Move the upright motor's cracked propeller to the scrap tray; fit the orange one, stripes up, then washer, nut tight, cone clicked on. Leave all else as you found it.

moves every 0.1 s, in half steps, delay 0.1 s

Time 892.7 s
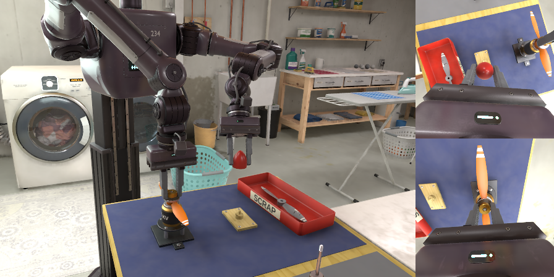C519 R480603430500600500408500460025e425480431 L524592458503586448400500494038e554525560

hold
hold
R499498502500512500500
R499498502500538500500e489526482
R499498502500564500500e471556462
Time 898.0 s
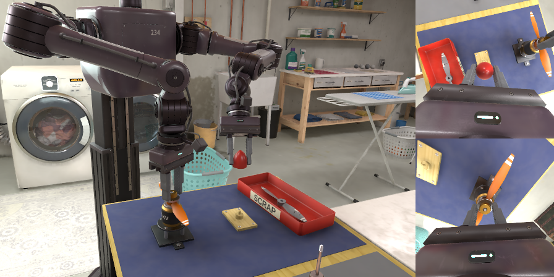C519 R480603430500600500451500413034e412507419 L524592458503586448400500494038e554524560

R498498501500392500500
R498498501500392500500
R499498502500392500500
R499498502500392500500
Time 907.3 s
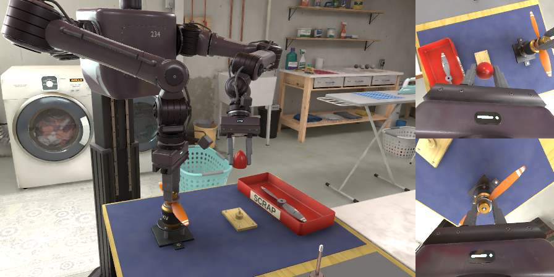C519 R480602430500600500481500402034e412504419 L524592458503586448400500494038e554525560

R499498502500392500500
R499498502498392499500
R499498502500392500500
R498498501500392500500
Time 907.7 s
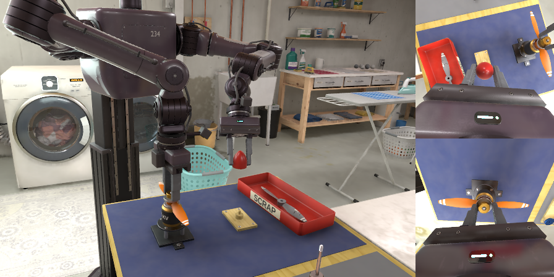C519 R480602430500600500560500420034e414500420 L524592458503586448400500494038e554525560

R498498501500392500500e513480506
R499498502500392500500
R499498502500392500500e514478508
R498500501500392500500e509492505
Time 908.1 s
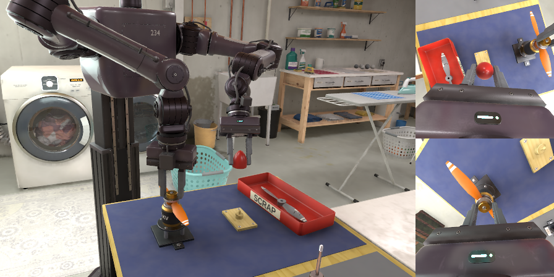C519 R480602430500600500600500490034e416496421 L524592458503586448400500494038e554525560

R498498501500392500500
R498498501500394500500e504500501
R499498502501392498500
R498500501500392500500e502506499
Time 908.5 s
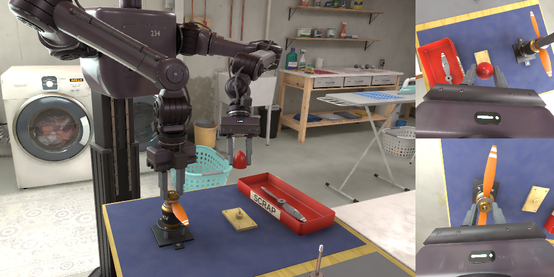C519 R480602430500600500574500567034e416494422 L524592458503586448400500494038e554525560

R499498502498392499500
R499498502500392500500e506498502
R499498502500392500500e502506499
R498500501500394500500
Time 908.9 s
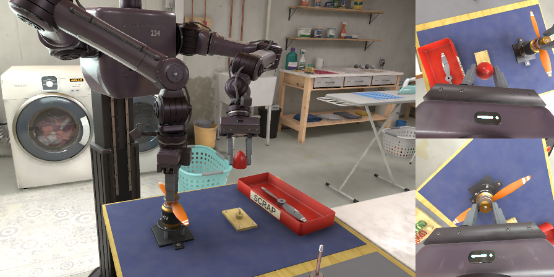C519 R480602430500600500500500600034e417493422 L524592458503586448400500494038e554525560

R498498501500392500500e502502501
R499496502500392500500
R498498501500392500500e502506499
R499498502500392500500
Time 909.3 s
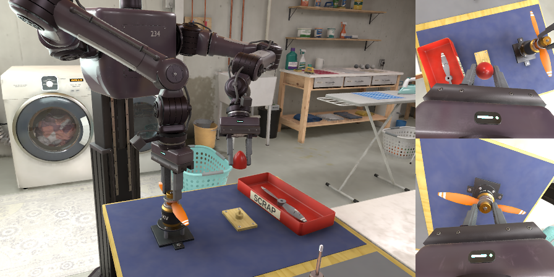C519 R480602430500600500426500567034e417493423 L524592458503586448400500494038e554525560

R498500501500392500500
R499498502500392500500
R499498502500408500500
R499500504500430500500e527464522
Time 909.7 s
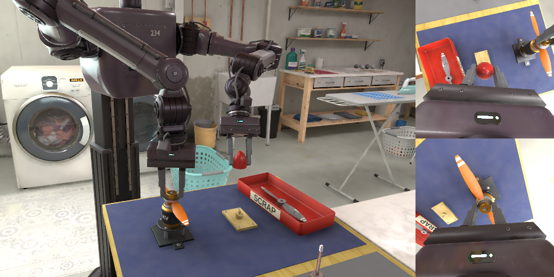C519 R480602430500600500400500492034e418491424 L524592458503586448400500494038e554525560

R499500504500448500500e549432546
R498496501500472500500e540444541
hold
R498500501500500500500
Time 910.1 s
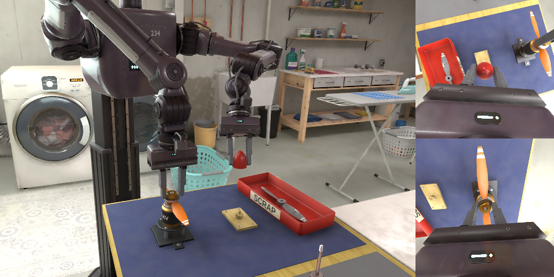C519 R480602430500600500408500461034e425480431 L524592458503586448400500494038e554525560

R496500499
hold
R498498501500500500466
hold
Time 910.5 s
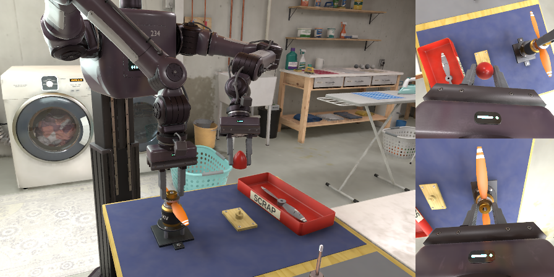C519 R480602430500600500408500461034e425479431 L524592458503586448400500494038e554525560

hold
hold
hold
hold
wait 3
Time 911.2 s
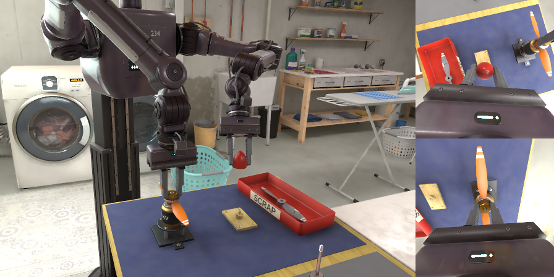C519 R480602430500600500408500461025e425479431 L524592458503586448400500494038e554525560

R499498502500518500500
R499500502500544500500e482534476
R499500502501568498500e468558461
R499500502501590498500e466568461
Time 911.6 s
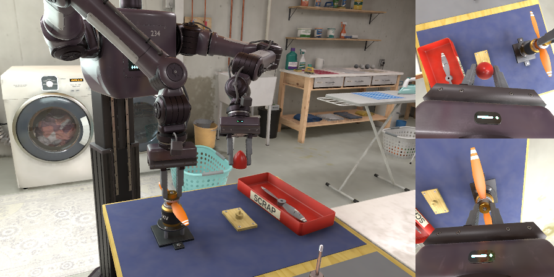C519 R480602430500600500403500476025e423482429 L524592458503586448400500494038e554525560

R501500502500602500500e472568467
R501500502501604498500
R501500502499604498500
R501500502500604500500
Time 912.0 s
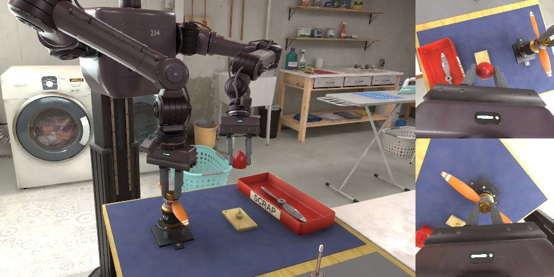C519 R480602430500600500412500547025e416495422 L524592458503586448400500494038e554525560

R501500502501602498500
R502500501499602498500
R502500501501604498500e499518498
R502500501499604498500
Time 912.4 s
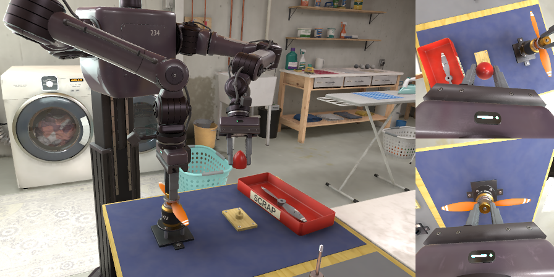C519 R479602430500600500472500596025e414500420 L524592458503586448400500494038e554525560

R502500501498604499500
R502500499500604500500
R502500499498604499500e502514499
R502500499498604499500
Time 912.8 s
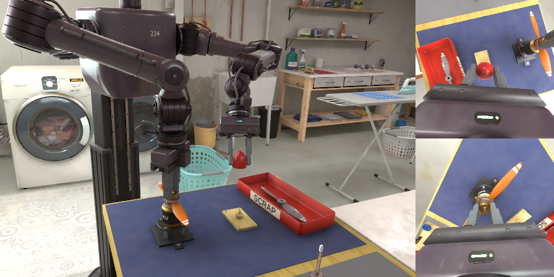C519 R479602430499600501549500587025e412505419 L524592458503586448400500494038e554525560

R502500499498602499500e501504498
R501500498498604499500e506498502
R501500498498604499500
R501500498498602499500e506498502
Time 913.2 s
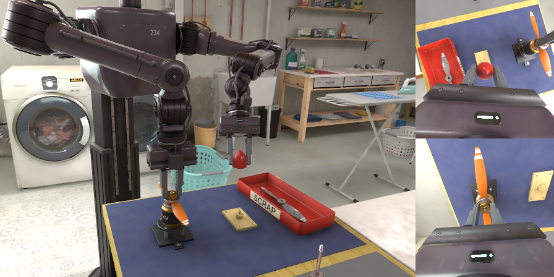C519 R480602431500600501597500526025e412506419 L524592458503586448400500494038e554525560

R501500498498604499500
R501500498498604499500e508498502
R499500498500604500500e506496502
R499500498500604500500
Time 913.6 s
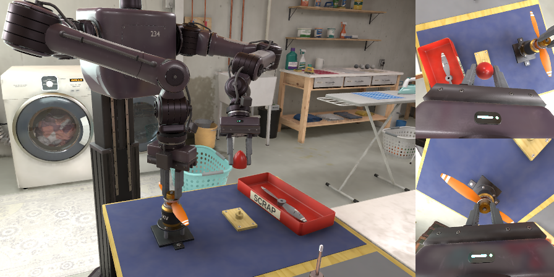C519 R480602430500600500586500449025e412506419 L524592458503586448400500494038e554525560

R499500498498602499500e501510498
R499500498500604500500e508494502
R498500499500604500500e508492502
R498500499498602499500
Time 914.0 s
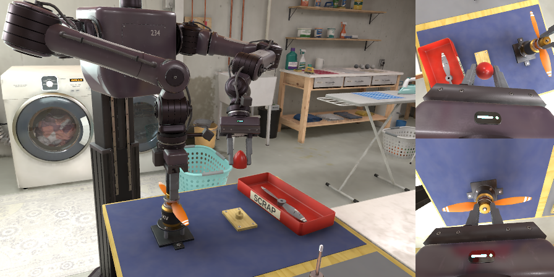C519 R480602430500600500524500403025e412506419 L524592458503586448400500494038e554525560

R498500499500602500500e506498502
R498500499500604500500
R498500501498596499500e502508501
R498500501500582500500
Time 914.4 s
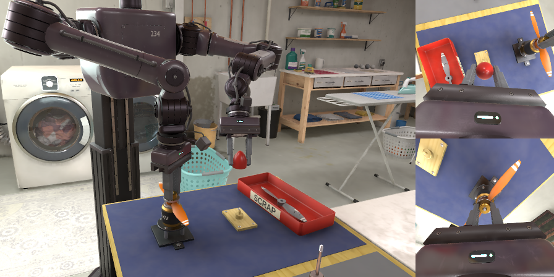C519 R480602430500600500447500415025e412506419 L524592458503586448400500494038e554525560

R498500501500564500500
R498500501500548500500
R499500502500534500500
R499500502500524500500
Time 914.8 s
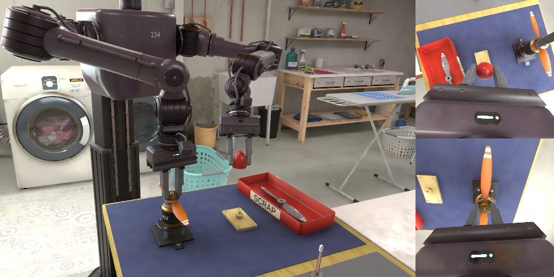C519 R480602430500600500412500452025e411509419 L524592458503586448400500494038e554525560

R499500502500514500500
R499500502500506500500
hold
hold
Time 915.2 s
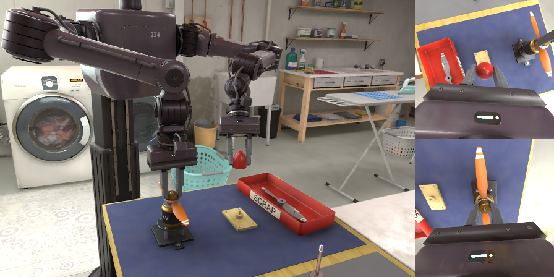C519 R480602430500600500408500461025e411509419 L524592458503586448400500494038e554525560

R499500504500502500510
R499500504500502500509
hold
hold
R498498501500496500500
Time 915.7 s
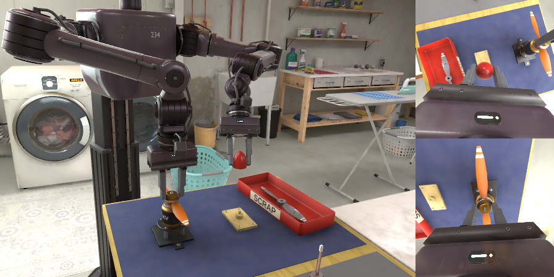C519 R480603430500600500407500462035e411509419 L524592458503586448400500494038e554526560

R498498501500478500500
R498498501500456500500
R498498501500438500500
R498498501500426500500
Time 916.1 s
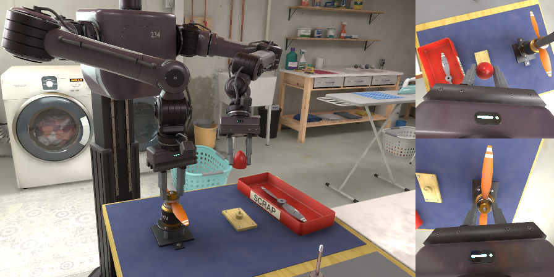C519 R480603430499600500419500441034e412509419 L524592458503586448400500494038e554525560

R499498502499420498500
R499498502500422500500
R498498501500436500500
R498498499500452500500
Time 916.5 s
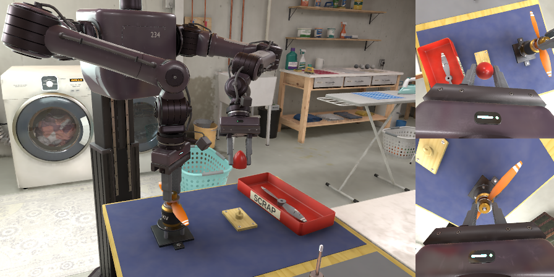C519 R480602430500600500465500406034e412507419 L524592458503586448400500494038e554525560

R498500499500474500500e508490502
hold
hold
R497498503500500500466
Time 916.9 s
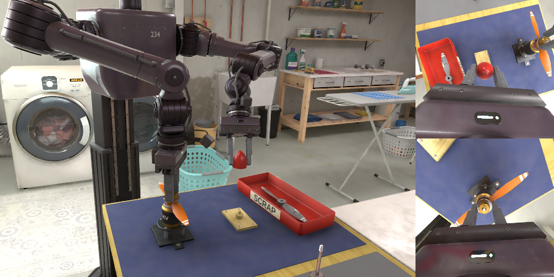C519 R480603430500600500482500402034e412505419 L524592458503586448400500494038e554525560

hold
hold
hold
hold
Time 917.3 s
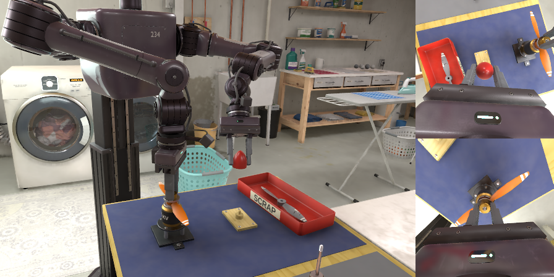C519 R480603430500600500482500402025e412505419 L524592458503586448400500494038e554525560

R498500499498506499500
R498500499498514499500
R498498499500518500500
R498498499500520500500
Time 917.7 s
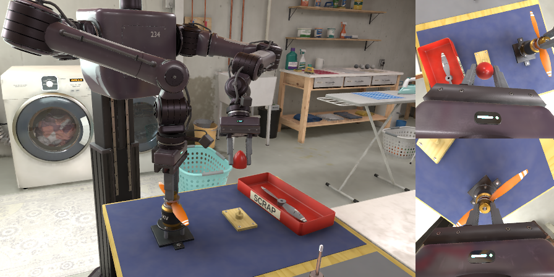C519 R480603430500600500476500403025e412505419 L524592458503586448400500494038e554525560

R498498499500516500500
hold
hold
R498500499498510499500
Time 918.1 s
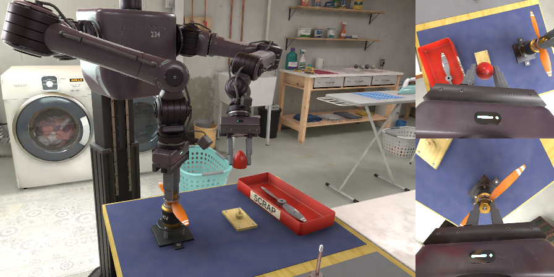C519 R480603430500600500468500405024e412506419 L524592458503586448400500494038e554525560

R498500499498518499500
R498498499500520500500
R498498499500520500500
R498498499500514500500
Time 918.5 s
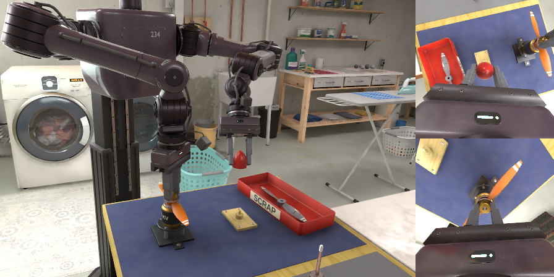C519 R480603430500600500457500410024e412507419 L524592458503586448400500494038e554525560

hold
hold
R498498499500510500500
R498498499500518500500
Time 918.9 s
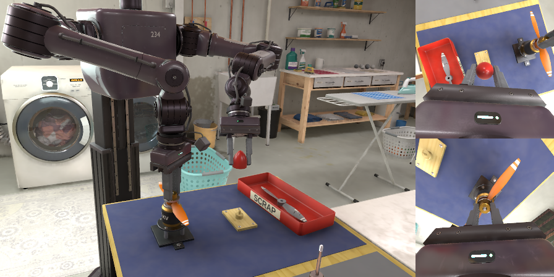C519 R480603430500600500454500411024e412507419 L524592458503586448400500494038e554525560

R498500499498522499500
R498500499498522499500
R496500501500514500500
hold
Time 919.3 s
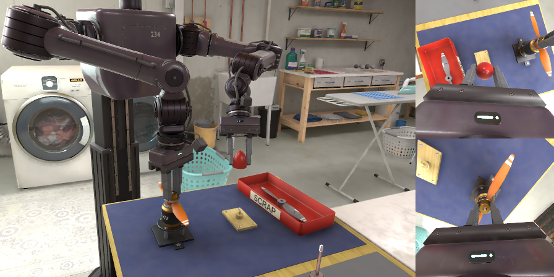C519 R480603430500600500442500419025e411508419 L524592458503586448400500494038e554525560

hold
R498498499500502500517
hold
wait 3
R498498501
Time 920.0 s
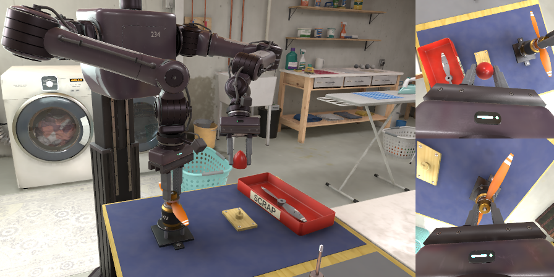C519 R480603430500600500441500419034e411508419 L524592458503586448400500494038e554525560

hold
hold
R499490504e506488502
R499472502e505470504
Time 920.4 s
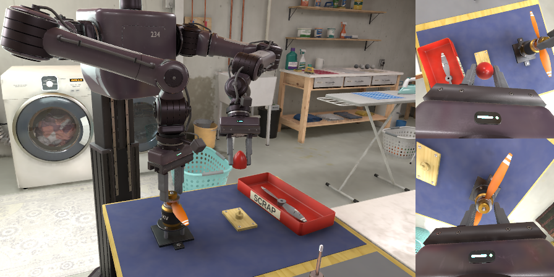C519 R480602430500600500441500419042e411508419 L524592458503586448400500494038e554525560

R485462494497500497500e487466502 L491500495
R462466481490500493500e449474497 L473500486
R437476465483500487500e416488496 L452498473
R422486454478500483500e392500500 L433496458
